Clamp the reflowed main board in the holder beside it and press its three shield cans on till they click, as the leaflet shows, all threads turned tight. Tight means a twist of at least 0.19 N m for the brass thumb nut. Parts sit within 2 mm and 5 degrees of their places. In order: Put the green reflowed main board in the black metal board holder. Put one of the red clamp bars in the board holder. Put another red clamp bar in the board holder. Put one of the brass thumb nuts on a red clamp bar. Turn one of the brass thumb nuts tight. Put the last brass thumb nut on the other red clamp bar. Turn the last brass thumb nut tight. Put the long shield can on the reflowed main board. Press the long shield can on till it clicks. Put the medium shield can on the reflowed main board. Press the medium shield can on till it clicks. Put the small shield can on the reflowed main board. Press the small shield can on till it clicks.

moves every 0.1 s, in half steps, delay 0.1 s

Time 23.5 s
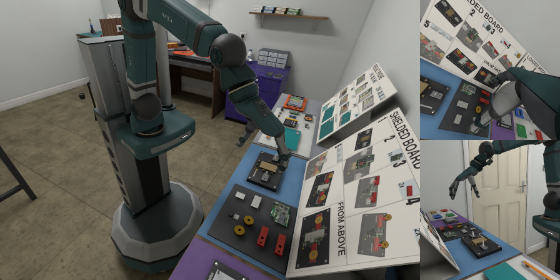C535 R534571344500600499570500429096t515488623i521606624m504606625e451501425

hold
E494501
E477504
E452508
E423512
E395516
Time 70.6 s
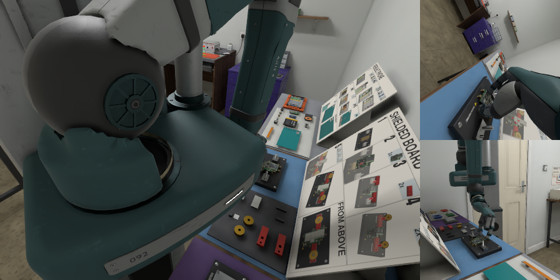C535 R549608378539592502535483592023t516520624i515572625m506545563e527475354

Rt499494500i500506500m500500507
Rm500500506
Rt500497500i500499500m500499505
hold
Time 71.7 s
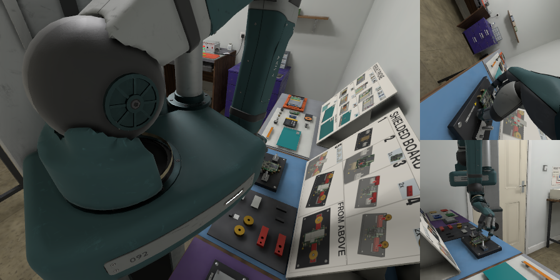C535 R549607378539592501535484592035t515513624i515581626m506544574e527474354

R500472500t500501500
R503466499499502502500
R512468495498508508500
R520474492497514514500
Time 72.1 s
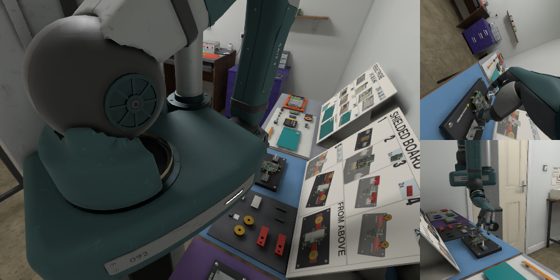C535 R550601377537593500538485591034t515513624i515580626m506544574e524467350

R525478490495516518500
R526480489494518520500
R526480489497518519500
R523482490498518517500
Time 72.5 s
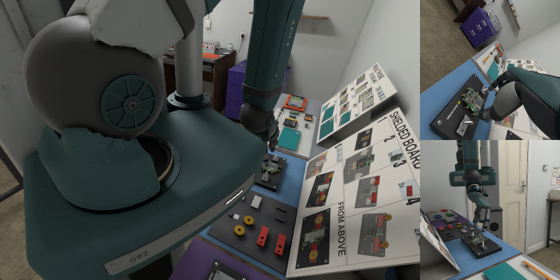C535 R555597375524597494550493586034t515513624i515580626m506544574e523459344

R519484489499516515500
R516486490498514513500
R512492495498510508500
R508496497500506504500
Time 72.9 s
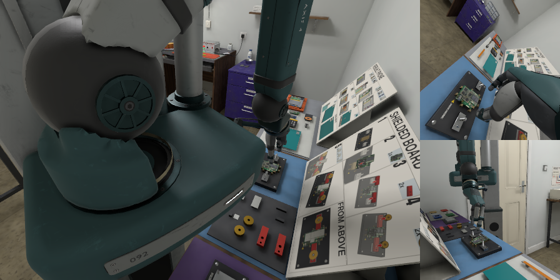C535 R558594373514599491559499581034t515513624i515580626m506544574e522456341

hold
hold
hold
R491504500500498500500
R479510501500496500500
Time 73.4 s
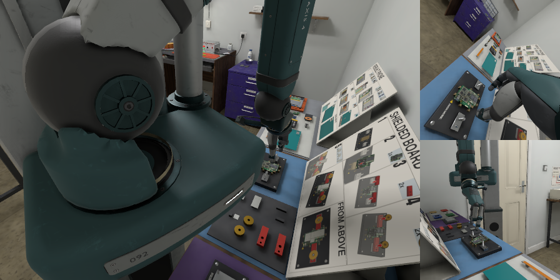C535 R558594373513599491560499580034t515513624i515580626m506544574e522456340

R465516502500494500500
R455520504500492500500
R453522505500490500500
R453522505500490500500
